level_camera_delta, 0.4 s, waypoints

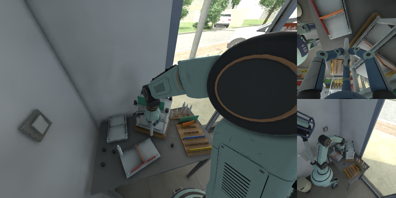R 20 512 357, 1 100 -1, 28 0 96, 13, tips 0 -15 146, 12 6 146, -12 7 146. Base. Camera 747, 0 65 76, 100 0 0

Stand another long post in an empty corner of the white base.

R483569512500500501488t500509496i488492493m513493493
